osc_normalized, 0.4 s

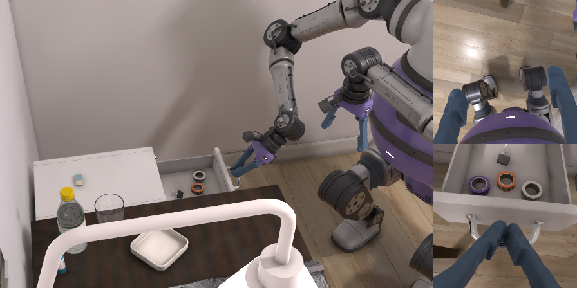R 465 -343 54, 63 -32 -71, -55 -83 -12, 0. L 369 -75 323, 0 0 -100, 0 -100 0, 100. Camera 1417 551 1286, -53 -54 -65, -75 66 5

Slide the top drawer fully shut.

[0.089, -0.049, -0.001, 0.000, 0.000, 0.000, 1.00, 0.000, 0.000, 0.000, 0.000, 0.000, 0.000, -1.00]
